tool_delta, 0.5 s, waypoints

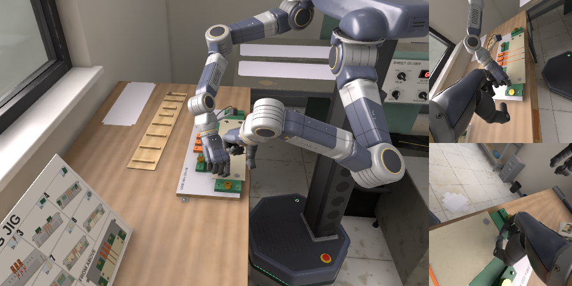R 25 733 813, 1 100 0, 42 -1 -91, 4, tips 18 33 107, 18 59 108, 7 45 63, -10 43 56, -22 41 52. L 83 582 702, 0 100 0, 41 0 -91, 25, tips 16 -19 107, 16 -74 108, 6 -44 74, -10 -40 66, -21 -39 59. Base. Camera 1578, 0 60 80, 100 -1 0

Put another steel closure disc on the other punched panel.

R500499501500500501496t500504497i502493497m500500500r500500500l500500500 L500500500t499500500i500500499m500500500r500500500l501500499 B500500500
